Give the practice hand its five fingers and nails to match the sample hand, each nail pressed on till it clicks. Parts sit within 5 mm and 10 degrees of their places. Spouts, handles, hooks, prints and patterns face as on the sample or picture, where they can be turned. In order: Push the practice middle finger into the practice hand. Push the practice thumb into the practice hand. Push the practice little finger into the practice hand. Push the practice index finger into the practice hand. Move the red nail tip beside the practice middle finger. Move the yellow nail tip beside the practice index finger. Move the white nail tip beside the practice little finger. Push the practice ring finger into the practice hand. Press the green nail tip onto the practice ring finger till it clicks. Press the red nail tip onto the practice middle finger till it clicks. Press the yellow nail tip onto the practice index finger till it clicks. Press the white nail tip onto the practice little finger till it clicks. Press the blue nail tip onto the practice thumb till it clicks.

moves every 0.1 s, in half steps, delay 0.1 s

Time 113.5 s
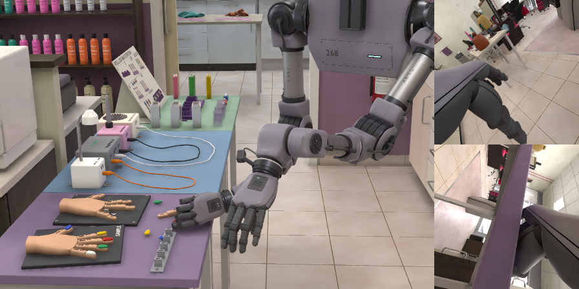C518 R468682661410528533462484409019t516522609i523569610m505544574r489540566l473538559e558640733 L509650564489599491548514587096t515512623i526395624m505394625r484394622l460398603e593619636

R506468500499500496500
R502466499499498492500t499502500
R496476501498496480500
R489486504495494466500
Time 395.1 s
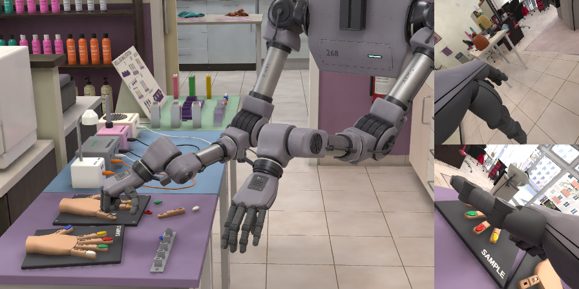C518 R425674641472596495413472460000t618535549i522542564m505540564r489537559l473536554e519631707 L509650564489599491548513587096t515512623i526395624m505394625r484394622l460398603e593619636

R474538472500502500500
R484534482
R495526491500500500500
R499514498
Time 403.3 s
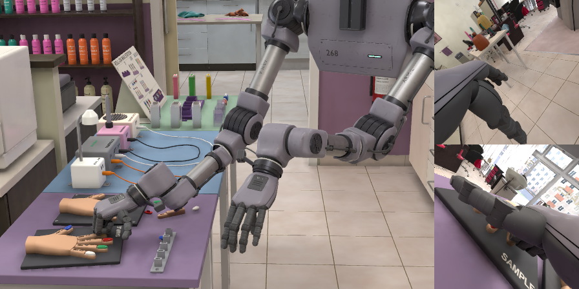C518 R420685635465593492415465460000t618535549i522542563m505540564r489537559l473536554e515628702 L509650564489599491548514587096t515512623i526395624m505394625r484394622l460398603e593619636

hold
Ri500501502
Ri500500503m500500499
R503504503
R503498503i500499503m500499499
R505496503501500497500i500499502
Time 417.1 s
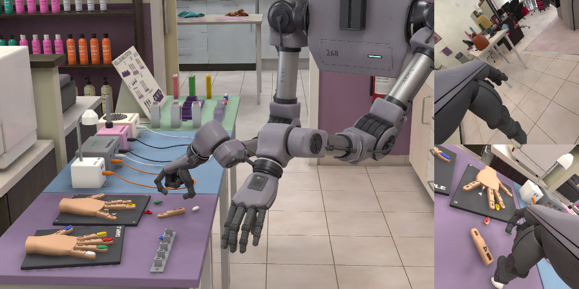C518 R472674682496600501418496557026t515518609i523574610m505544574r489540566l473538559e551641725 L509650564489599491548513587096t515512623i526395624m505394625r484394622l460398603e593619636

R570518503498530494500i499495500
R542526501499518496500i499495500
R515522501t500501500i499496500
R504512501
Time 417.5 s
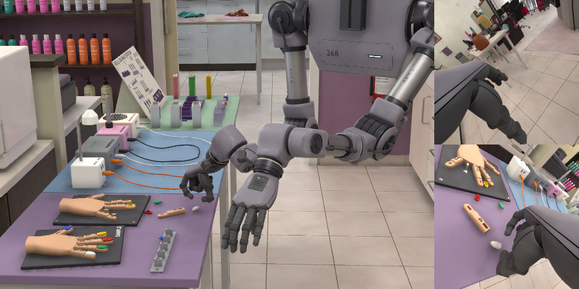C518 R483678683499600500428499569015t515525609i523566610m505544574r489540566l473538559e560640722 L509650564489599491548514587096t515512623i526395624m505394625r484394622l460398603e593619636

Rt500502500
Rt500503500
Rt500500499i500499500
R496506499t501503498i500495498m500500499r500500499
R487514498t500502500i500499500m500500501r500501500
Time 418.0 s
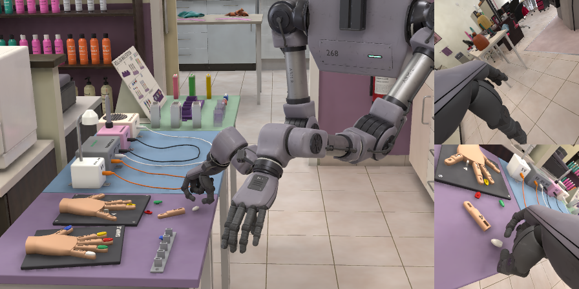C518 R483679683499600500427499569012t515527608i522564610m505544574r489540566l473538559e559640722 L509650564489599491548514587096t515512623i526395624m505394625r484394622l460398603e593619636

R485520499t500503500i500498499m500499500r500500499
R491522499t500501501i500502501m500500501r500500501
R497516499
Ri500502501
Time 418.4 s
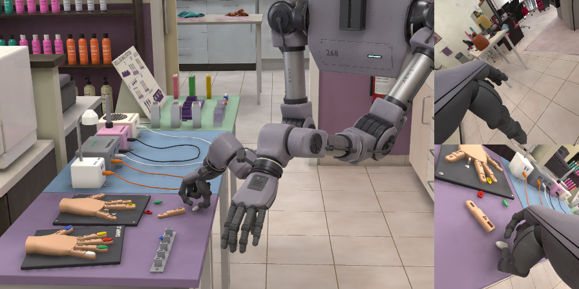C518 R481683682499600500427499569008t516529608i522562609m505543574r489540566l473538559e557640723 L509650564489599491548514587096t515512623i526395624m505394625r484394622l460398603e593619636

R500502500
hold
hold
hold
Rt500502500i500498500
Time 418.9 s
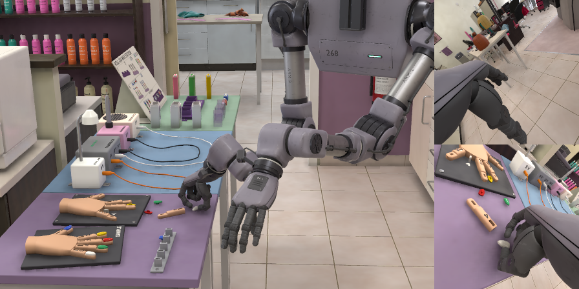C518 R481684682499600500427499569009t516529609i522564610m505544575r489540567l473538559e557640723 L509650564489599491548514587096t515512623i526395624m505394625r484394622l460398603e593619636

Rt500505500i500495500
hold
Rt500504500i500495500
Ri500496500
Rt500502500
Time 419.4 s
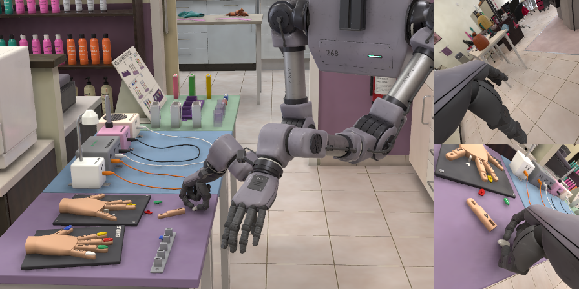C518 R481684682499600500427499569001t516534609i522558610m505544575r489540567l473538559e557640723 L509650564489599491548514587096t515512623i526395624m505394625r484394622l460398603e593619636

Rt500499499i500498499m500500499r500500499
Rt501502498i500496497m500500497r500500497l500500498
hold
Rt501505498i500496498m500500497r500500497l500500497
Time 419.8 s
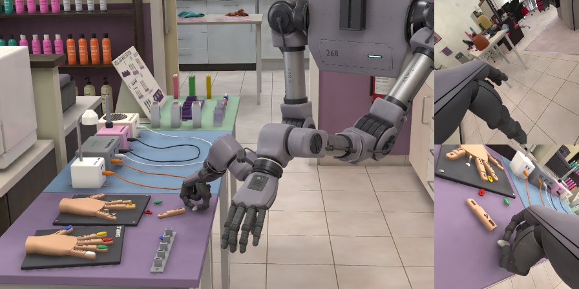C518 R481683682499600500427499569001t516533608i522556609m505544573r489540565l473538558e557640723 L509650564489599491548514587096t515512623i526395624m505394625r484394622l460398603e593619636

Rm500500497r500500497
Rm500500497r500500497l500500498
Rm500500497r500500497l500500498
R500498500t501506497i500494497m500500497r500501497l500500498
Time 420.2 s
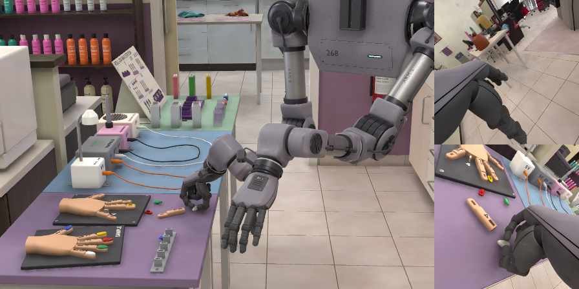C518 R481683682499600500427499569001t516534608i522557609m505544569r489540561l473538555e557640723 L509650564489599491548514587096t515512623i526395624m505394625r484394622l460398603e593619636

R500486500t501509496i499492496m500500497l500501498
R498474501r500501499
R493464498500496500500t501510496i499491495
R486460496500490500500t501511495i499490494l500501500
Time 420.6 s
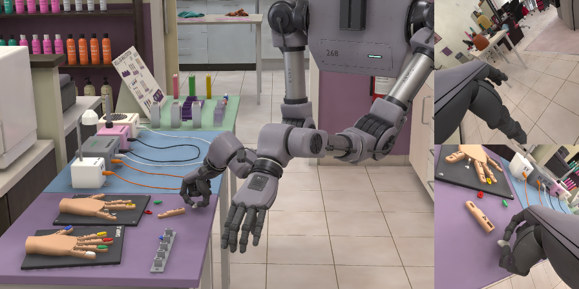C518 R480680682499600500427499568001t515534608i522556610m505544566r488541558l473539553e557640722 L509650564489599491548514587096t515512623i526395624m505394625r484394622l460398603e593619636

R468464491502476499500t502512495i499489494
R450472487499462498500
R427484483499446498500t502513494i499488493m500501499r500501499l500500499
R414494479500434500500i499487492m500501498r500501498l500501498
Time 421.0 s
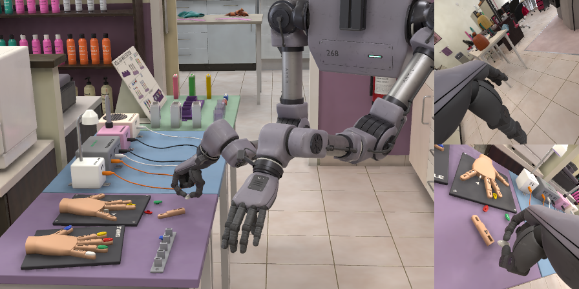C518 R472673680500600500413500550001t515534609i522557610m505544566r488542558l472539553e548641726 L509650564489599491548514587096t515512623i526395624m505394625r484394622l460398603e593619636

R406498475500430500500t502512494i499488493
R404498474499428498500t502511494i499489493m500500498
R404498474497428499500t502510495
R405500473497428499500i499490494r500501499
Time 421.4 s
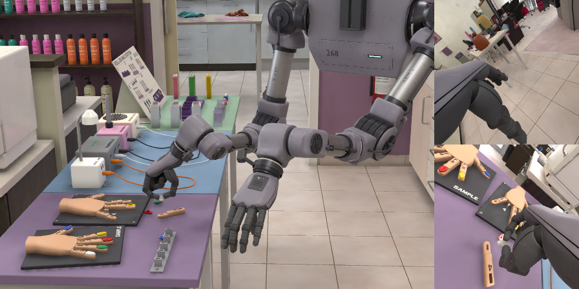C518 R452672675501600501400501500001t515534609i522556610m505545563r488542557l472540551e528637735 L509650564489599491548514587096t515512623i526395624m505394625r484394622l460398603e593619636

R404502474499426498500
R405500473499428498500
R410500474497432499500
R422504479498440501500t501509495i499491494
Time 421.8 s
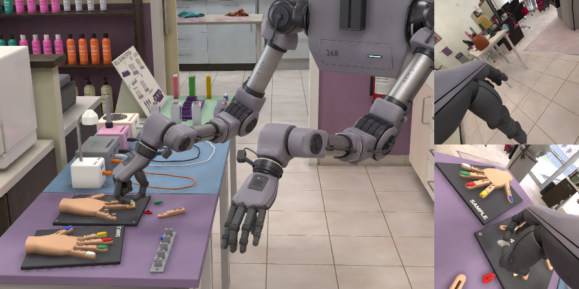C518 R431672669503600502415503447001t515534609i522556610m505545563r488543556l472540551e507628736 L509650564489599491548514587096t515512623i526395624m505394625r484394622l460398603e593619636

R447514485498460501500
R470520491498478501500
R489516497500490500500
Rt502511495i499490494
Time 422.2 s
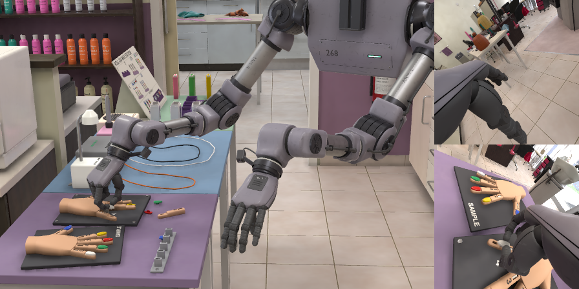C518 R421675666502600502432503427001t515534609i522556610m505545563r488543556l472540551e501624732 L509650564489599491548514587096t515512623i526395624m505394625r484394622l460398603e593619636

Ri499489494
hold
hold
hold
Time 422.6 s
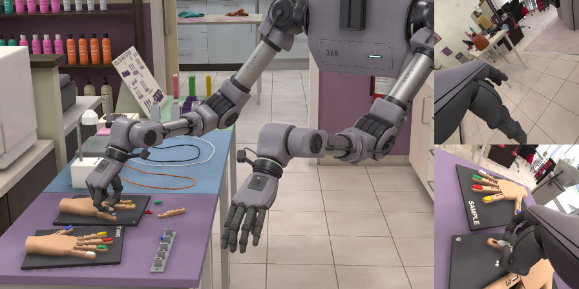C518 R421676666502600502432503426001t515534609i522556610m505545563r488543556l472540551e501624732 L509650564489599491548514587096t515512623i526395624m505394625r484394622l460398603e593619636

R506502492496502499500t502510495i499491494
R512506484493502498500
R510510486494502500500t502509496
R506510492
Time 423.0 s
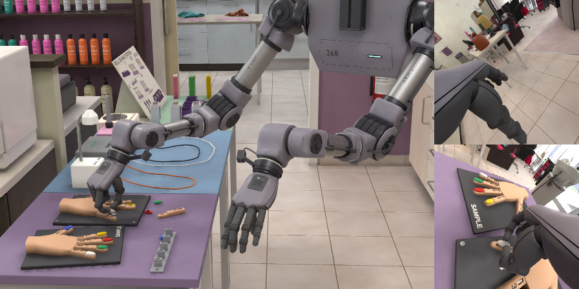C518 R422677664502600499431501427001t515534609i522556610m505545563r488543556l472540551e502625731 L509650564489599491548514587096t515512623i526395624m505394625r484394622l460398603e593619636

R501508497
hold
R500500500
hold
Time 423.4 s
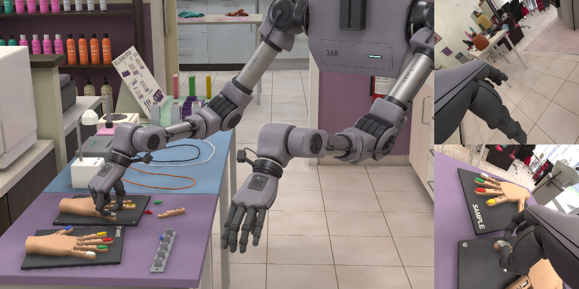C518 R422678663502600498431500427001t515534609i522556610m505545563r488543556l472540551e502626731 L509650564489599491548514587096t515512623i526395624m505394625r484394622l460398603e593619636

hold
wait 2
R498502501
R498504501
R500504500
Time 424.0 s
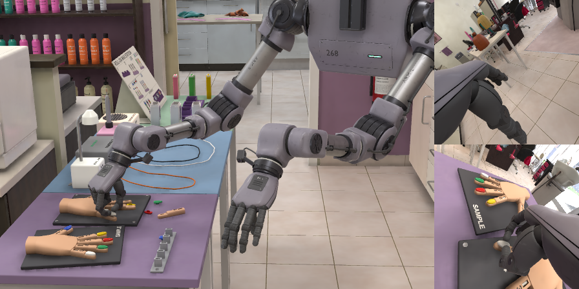C518 R422678663502600498431500427001t515533609i522556610m505545563r488543556l472540551e502626731 L509650564489599491548514587096t515512623i526395624m505394625r484394622l460398603e593619636

hold
R502504499
Rt502511495
hold
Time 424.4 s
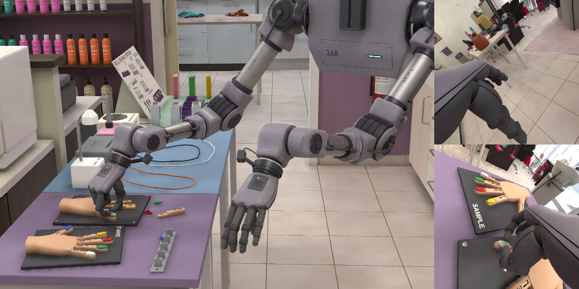C518 R422678663502600498431500427002t515533609i522556610m505545563r488543556l472540551e503626731 L509650564489599491548514587096t515512623i526395624m505394625r484394622l460398603e593619636

hold
R500500500
R502498499
R502498499505500503500
R502498499511500507500
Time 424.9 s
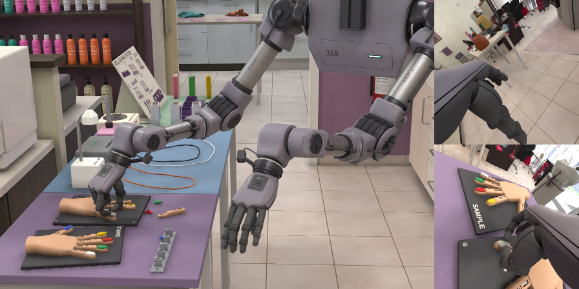C518 R423678664501600500431501427002t515533609i522556610m505545563r488543556l472540551e503626730 L509650564489599491548514587096t515512623i526395624m505394625r484394622l460398603e593619636

R501498497512500511500
R501500497512500511500
R503500497514500510500
R503500497514502510500
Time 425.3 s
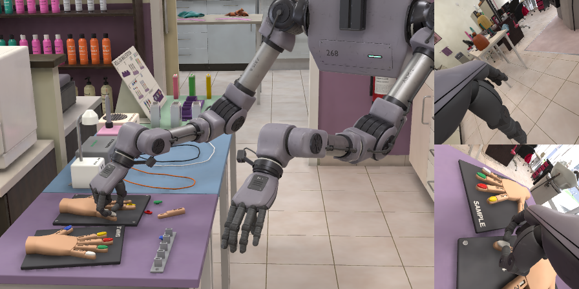C518 R423678664494599509431502427002t515533609i522556610m505545563r488543556l472540551e506628727 L509650564489599491548514587096t515512623i526395624m505394625r484394622l460398603e593619636

R503500497512502511500
R502500499509500510500
R500502500506500505500
R500504500
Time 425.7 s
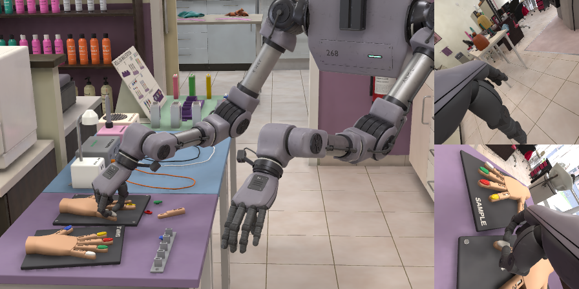C518 R423678663488598516431503428002t515533609i522556610m505545563r488543556l472540551e508629724 L509650564489599491548514587096t515512623i526395624m505394625r484394622l460398603e593619636

R500504500
R500504500
R500504500
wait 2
R500504500502500499500i499491495
R500502500
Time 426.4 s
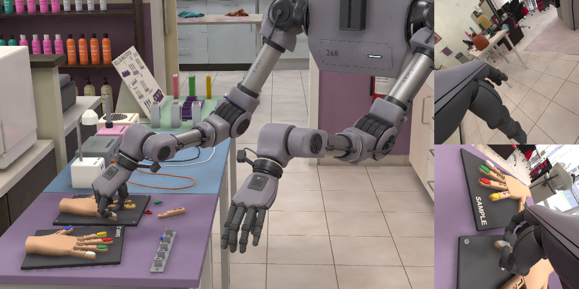C518 R423678663488598517430503428002t515533609i522556610m505545563r488543556l472540551e508629724 L509650564489599491548514587096t515512623i526395624m505394625r484394622l460398603e593619636

R499502498501500497500
R499502498503502497500t503511494
hold
R500500500504500499500
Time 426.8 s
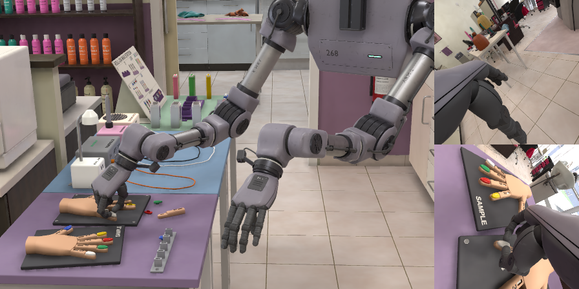C518 R423678663489598519430506429001t515534609i522556610m505545563r488543556l472540551e508629722 L509650564489599491548514587096t515512623i526395624m505394625r484394622l460398603e593619636

R500502500503500497500
hold
R500500500
hold
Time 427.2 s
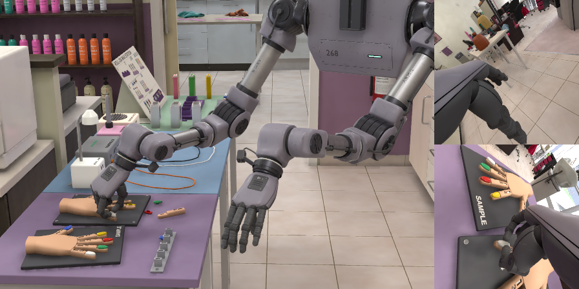C518 R423678663490597520430508429001t515534608i522556610m505545563r488543556l472540551e507628721 L509650564489599491548514587096t515512623i526395624m505394625r484394622l460398603e593619636

hold
Rt501506498i499495497
Rt500500501i500499500
Rt500499500i500501500
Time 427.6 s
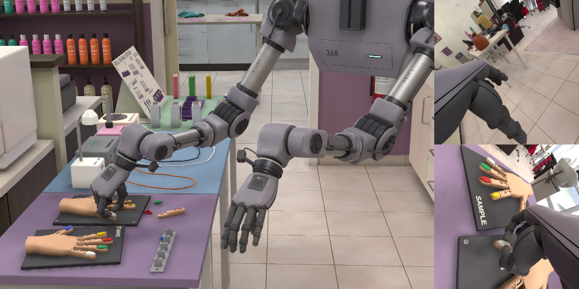C518 R423678663490597520430508429002t515534609i522556610m505545563r488543556l472540551e507628721 L509650564489599491548514587096t515512623i526395624m505394625r484394622l460398603e593619636

hold
Rt500498499i500502500
Rt500498500i500502500
Rt500495500i500506500m500500501r500499501l500500501
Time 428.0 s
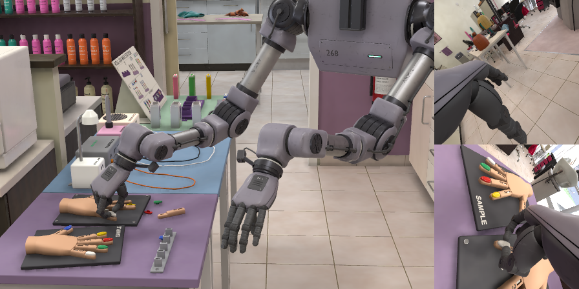C518 R423678663490597520430508429004t515532608i522558610m505545563r488543556l472540551e507628721 L509650564489599491548514587096t515512623i526395624m505394625r484394622l460398603e593619636

Ri500506499m500499505r500498505l500499504
Rt500498500m500498507r500497506l501498505
Rm500499507r500498507l501498506
Rt500501500m500500506r500499505
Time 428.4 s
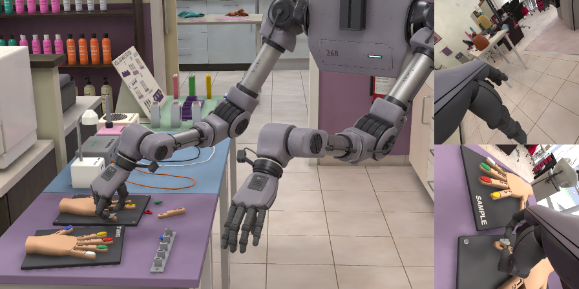C518 R423678663490597520430508429010t515528608i522564609m505543570r489540562l473538557e507628721 L509650564489599491548514587096t515512623i526395624m505394625r484394622l460398603e593619636

Rm500501504r500500504
Rl500500501
Rm500500501
Rm500500501
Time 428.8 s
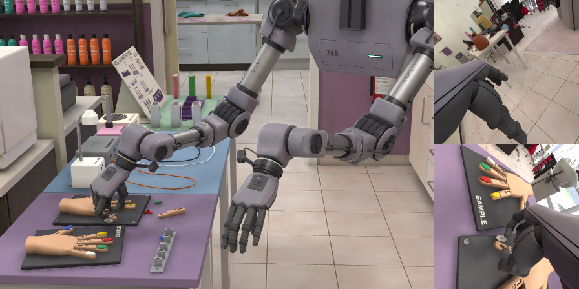C518 R423678663490597520430508429009t515529608i522564609m505544574r489540566l473538559e507628721 L509650564489599491548514587096t515512623i526395624m505394625r484394622l460398603e593619636

R500496500
R500488500
R499482503492500501500
R494480508481498500500
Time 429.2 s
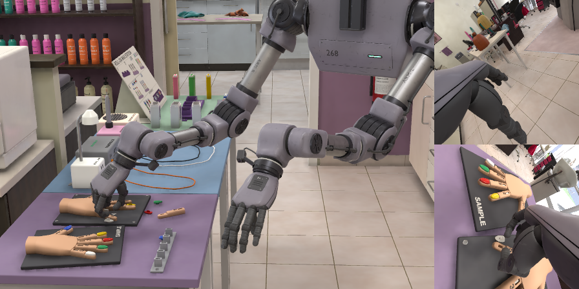C518 R423676663490598518430506429009t515529608i522564609m505544574r489540566l473538559e507628723 L509650564489599491548514587096t515512623i526395624m505394625r484394622l460398603e593619636

R494478513475496500500
R495480512475496502500
R498486507482498502500
hold
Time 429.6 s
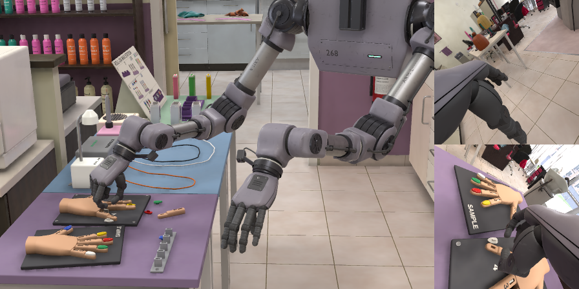C518 R422672665489599501432494427009t515529608i522564609m505544574r489540566l473538559e505627734 L509650564489599491548513587096t515512623i526395624m505394625r484394622l460398603e593619636

R500498500497500499500
hold
hold
R500490500
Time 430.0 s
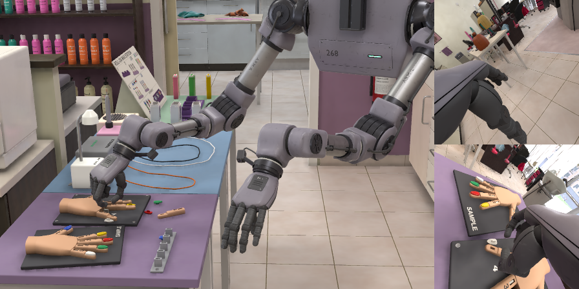C518 R422671665490599500432493427009t515529608i522564609m505544574r489540566l473538559e505627735 L509650564489599491548514587096t515512623i526395624m505394625r484394622l460398603e593619636

R500480500
R498484501
hold
R500498500
